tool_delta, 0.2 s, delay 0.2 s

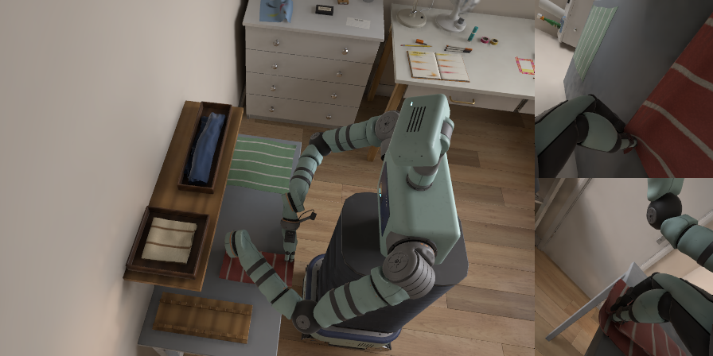R 123 1287 528, -3 97 -22, -13 -23 -97, 0, tips 13 38 105, 20 45 106, 4 39 106. L -78 1286 555, -29 94 -18, -7 -21 -98, 0, tips 12 -34 105, 14 -43 105, 3 -43 106. Base. Camera 2111, 3 83 55, 100 -4 0

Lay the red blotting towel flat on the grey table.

R501498503500500500500t501516494i497489496m500495497 L500499502500500500500t502483493i502511495m500505497 B500500500
